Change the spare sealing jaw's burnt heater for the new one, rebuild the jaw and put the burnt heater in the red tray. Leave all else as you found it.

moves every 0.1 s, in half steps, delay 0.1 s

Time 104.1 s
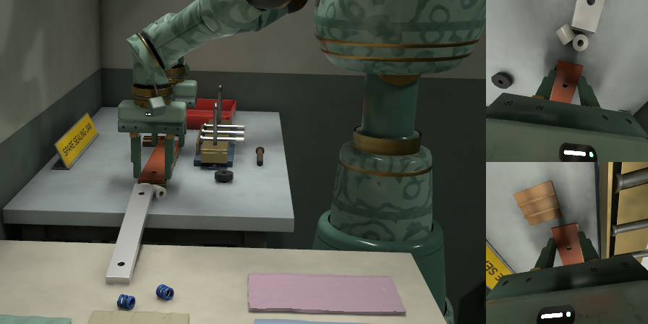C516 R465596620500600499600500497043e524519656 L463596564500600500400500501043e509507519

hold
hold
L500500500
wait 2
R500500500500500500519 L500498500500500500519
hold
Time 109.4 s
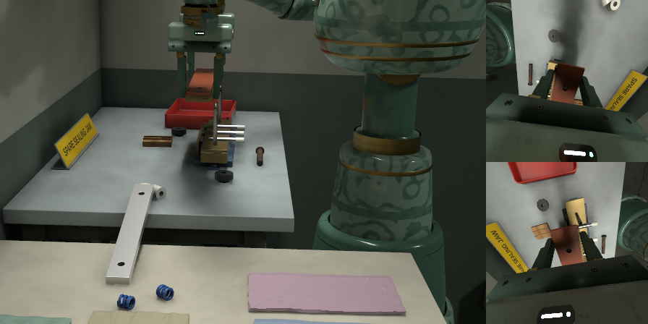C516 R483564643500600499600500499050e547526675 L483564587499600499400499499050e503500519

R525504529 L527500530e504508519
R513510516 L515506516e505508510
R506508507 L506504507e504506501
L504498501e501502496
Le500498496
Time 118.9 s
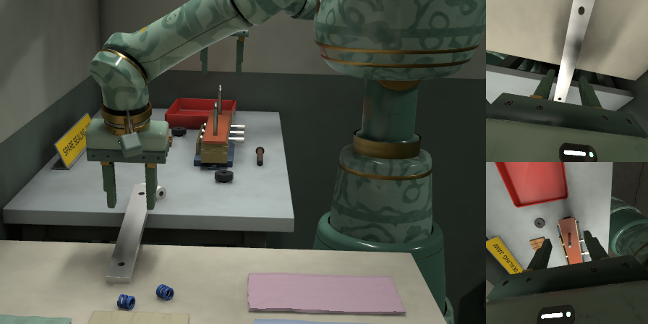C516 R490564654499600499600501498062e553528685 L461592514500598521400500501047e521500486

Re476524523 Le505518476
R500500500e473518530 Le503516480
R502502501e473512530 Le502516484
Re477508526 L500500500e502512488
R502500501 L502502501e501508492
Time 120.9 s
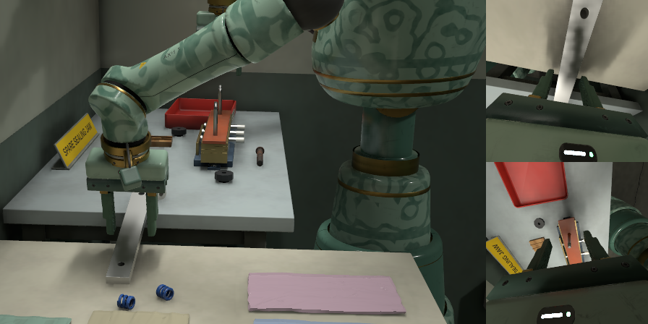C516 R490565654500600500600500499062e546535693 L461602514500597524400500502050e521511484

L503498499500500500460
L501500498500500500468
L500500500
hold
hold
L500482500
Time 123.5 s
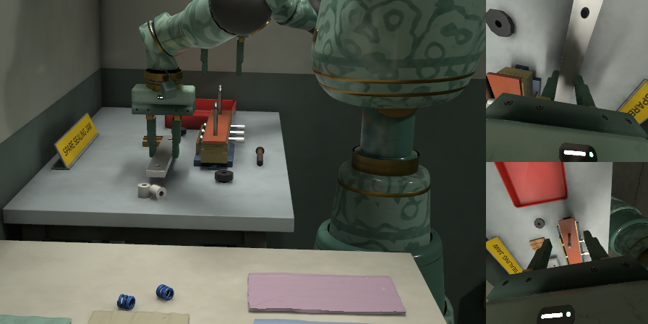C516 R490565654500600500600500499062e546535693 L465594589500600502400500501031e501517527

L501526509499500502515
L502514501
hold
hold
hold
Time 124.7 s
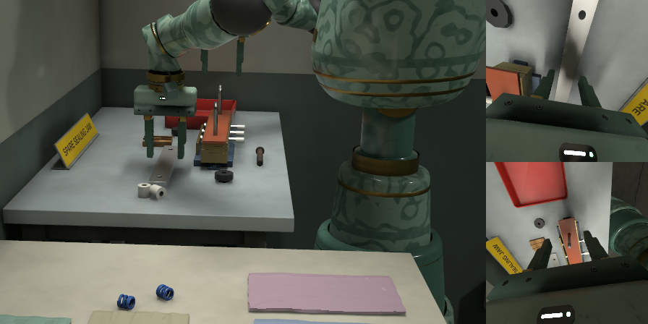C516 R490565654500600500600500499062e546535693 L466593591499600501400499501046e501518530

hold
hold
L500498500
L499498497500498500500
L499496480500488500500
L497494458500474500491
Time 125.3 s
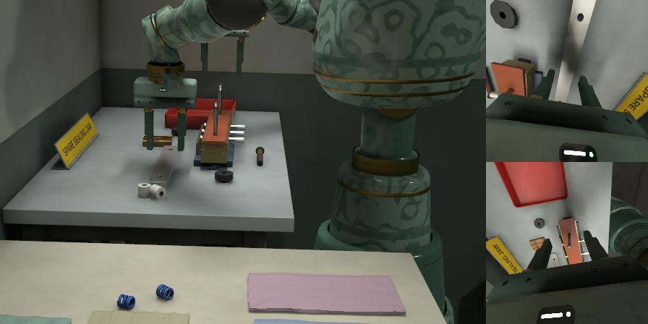C516 R490565654500600500600500499062e546535693 L465590590499600501400499501046e499516529

L494494431501450498500
L493496412499426497500
L492498403499414497500
L493500401499412497500
L493500401498412499500
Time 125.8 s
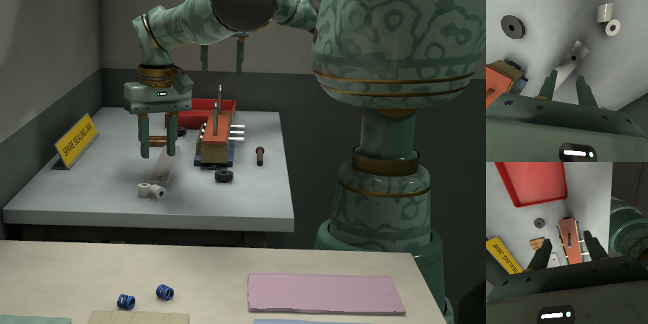C516 R490565654500600500600500499062e546535693 L464589572500600501413500451037e502515514

L491498405498416499500
L493500422498432499500
L495500445500450500500
L498500471500472500500
L498498489
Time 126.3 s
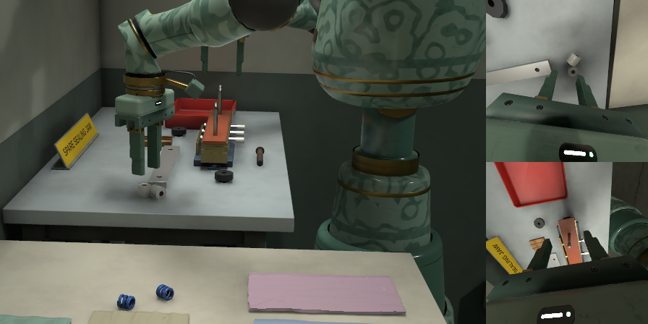C516 R490565654500600500600500498062e546535693 L462589550500600500462500407037e508513499

hold
L500500500
hold
hold
hold
L502500501
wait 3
L499510497
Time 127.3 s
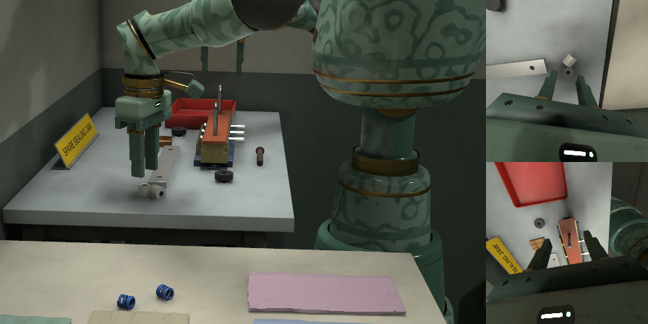C516 R490565654500600500600500499062e546535693 L461589549500600500466500406037e509513498

L498522495
L499530497
L500534500
L500530500
L500520500
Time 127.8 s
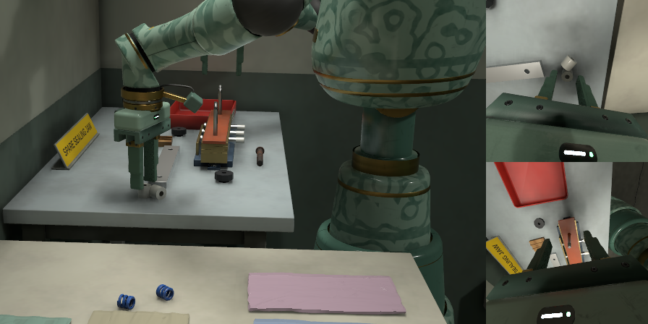C516 R490565654500600500600500499062e546535693 L461595548500600500466500406037e509515501

L502510501
hold
hold
L501498498500500500463
hold
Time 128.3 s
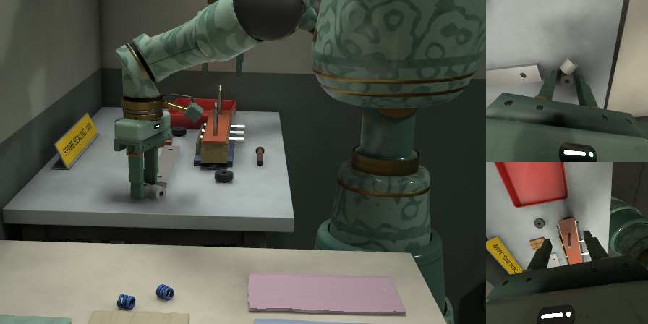C516 R490565654500600500600500499062e546535693 L461598548500600500466500406037e510516502

hold
hold
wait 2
L499482502
L499468504
L497466518500498500500
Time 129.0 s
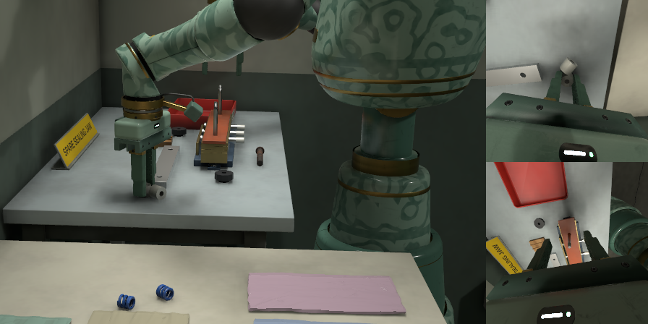C516 R490565654500600500600500499062e546535693 L461597548500600500466500406020e510516501

L494472538500496500500
L487482568500494500500
L481494594500492500500
L478500607500492500500
L478498609500492500500
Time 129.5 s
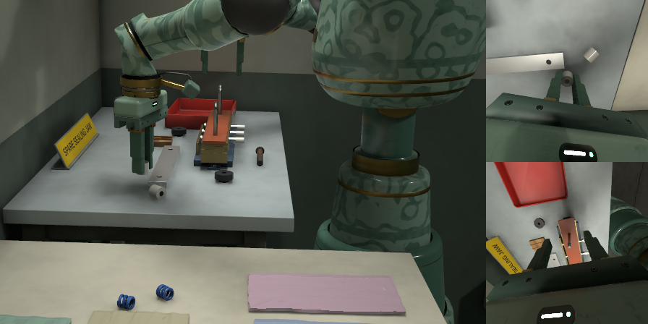C516 R490565654500600500600500498062e546535693 L458591562500600500470500405020e504516510

L479498610500492500500
L479498610500490500500
L480504602499492502500
L482510592501492503500
L485516572501494503500
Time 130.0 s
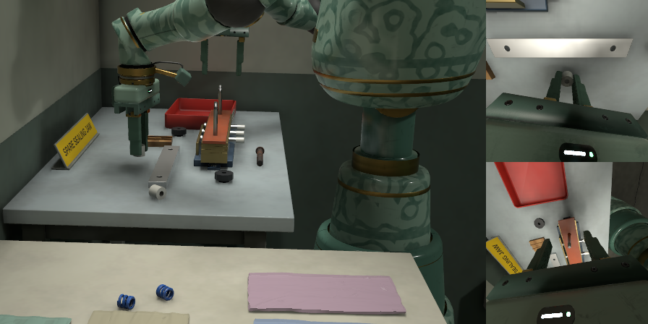C516 R490565654500600500600500499062e546535693 L453592590501600499478500402020e498515539

L489522551501496503500
L493526529
L498524512500500500515
L499514502500500500500
L500504500
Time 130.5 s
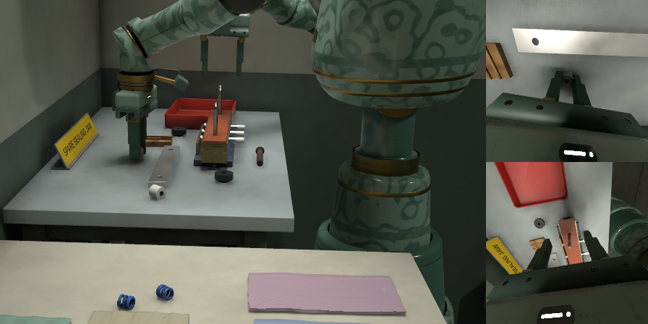C516 R490565654500600500600500499062e546535693 L451598603501600500481500402035e501512560

hold
hold
hold
L500482500
L500464500
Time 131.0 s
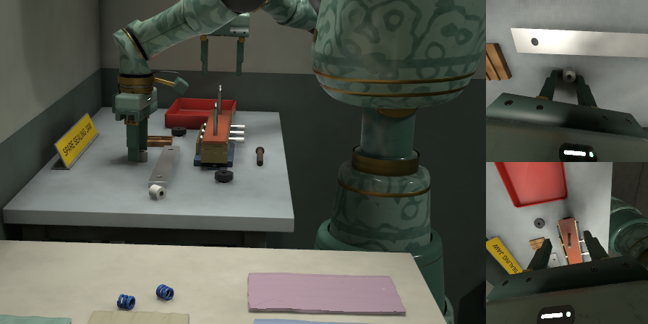C516 R490565654500600500600500498062e546535693 L451598603500600500481500402035e501512561

L501458498
L501464498e486494469
L501478498
hold
hold
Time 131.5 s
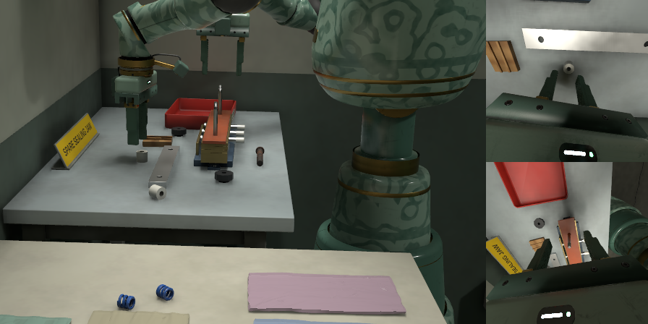C516 R490565654500600500600500498062e546535694 L451590603500600500481500402035e498512553

hold
L509500478496518505500
R497500497 L516500453490540509500
R486498475500502500500e470490501 L521500435482560513500
R471498453500504500475e441482499 L520498431476572512500
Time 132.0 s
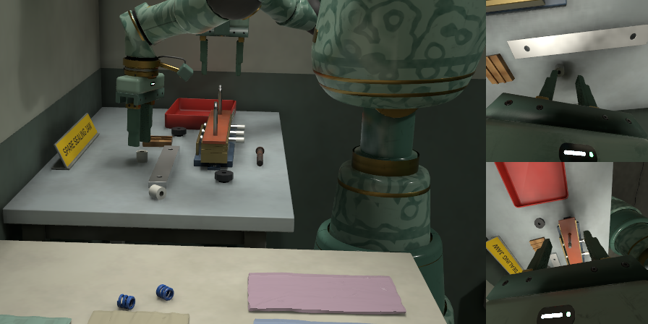C516 R489565653500600499600500498062e545535693 L453590596495600495463494407035e498514546

R454500435e418476486 L521498429470578510500
R443500420500504500500e404472470 L521498429467580509500
R439500413500506500500e405470457 L521498429464578505500
R438500410500506500500e419480437 L521498429463576503500
R438498410499506502500e436490416 L522498431460574500500
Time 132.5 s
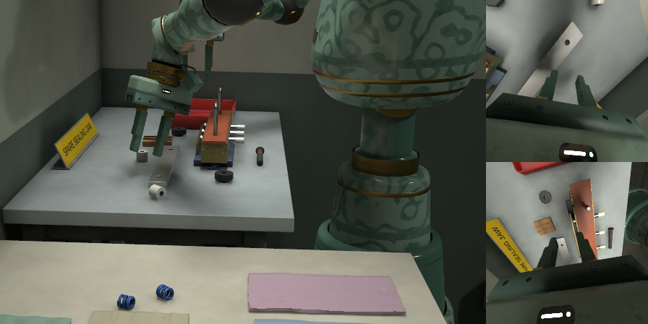C516 R475565634500600501600500494037e524528688 L458589577477594477414469460035e498514528

R439498408499506502500e448494405 L522496431456574496500
R439498408499506502500e454488401 L521496429453572495500
R440498411497506501500e458482403 L521496429450568491500
R444500417497506501500 L522498431447566488500
R452508428499504502500 L521498433447564488500
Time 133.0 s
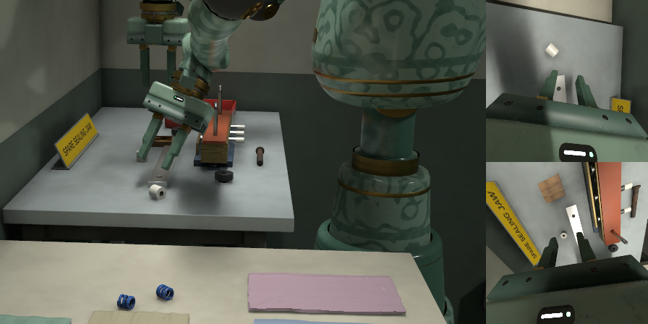C516 R459565611501600500599499488037e509525664 L463588558459582461410473535035e498511517

R468528454499504502500 L521502440449554487500e498490489
R484550475e507502464 L517506451457544488500
R495576492499504502500 L509504476473526492500
R499592497499504502500 L503500493
R500584500499504502500
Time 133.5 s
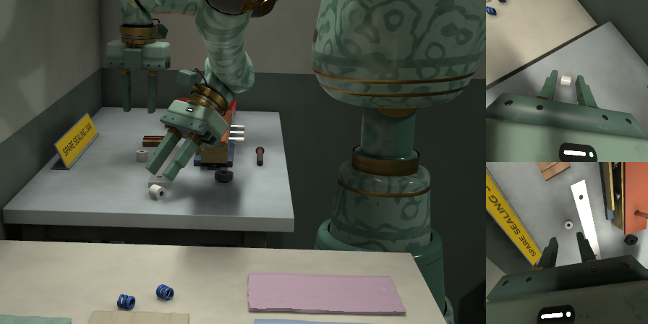C516 R453578602501600501599499485037e506522650 L467589547449571451431500573035e498509514

R502562501 L500500500
R502534501
R503512499
hold
hold
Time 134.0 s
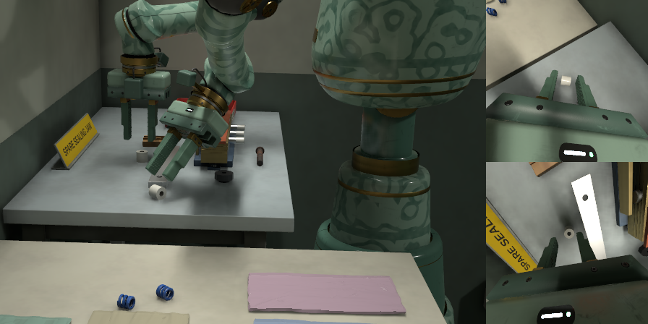C516 R453589602500600501599500483037e508523648 L467589546449571451431500572035e498509514

R504502500500494500494 L501492496511494504500
R506506500500486500500 L500488494526488510500
R507508498498482499500 L498492493549476517500
R506510500498484499500 L500498496569464520500
R504512500500488500500 L498500499578458519500
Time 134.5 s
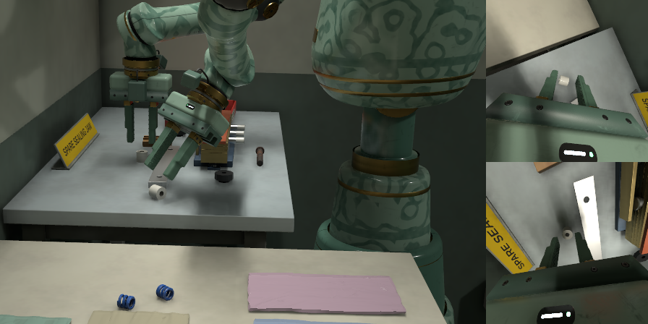C516 R454590602500600500600500493031e508523648 L467588545448578464423476559035e499507507

R502514501 L500502500580456515500e545484423
R500516500500498500500 L500502500579456511500
R500516500 L499502502581454505500
R500514500 L499502502581454501500
R500512500 L499502502581456495500
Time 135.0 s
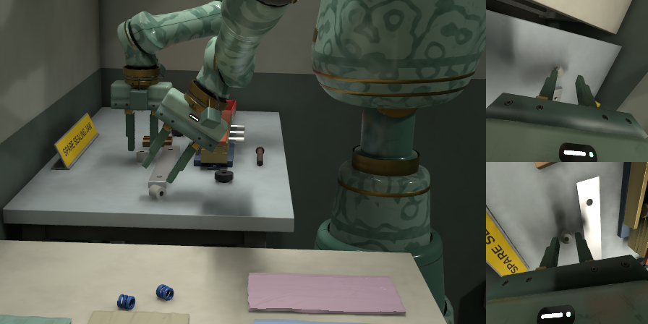C516 R454595602501600500600499497031e508523647 L466589546447585503415447493035e511504487

R500510500 L501502503581456490500
R500508500 L501502503580456486500
R502508501 L502504505581458479500
R502506501499500502469 L502504507577464478500
R500504500 L501502503549478484500
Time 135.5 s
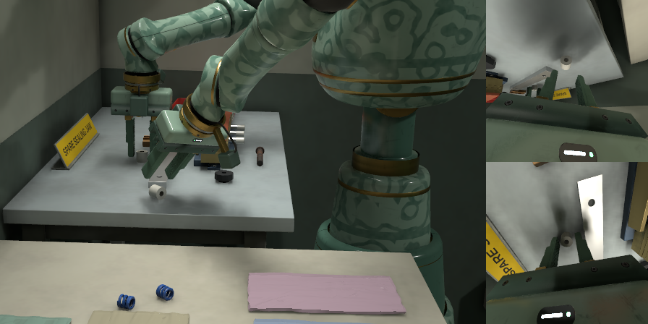C516 R454597602500600500600500497031e508523646 L467589547449575542426487434035e526504476

R499502502500500500500
hold
L500502500500500500500
hold
hold
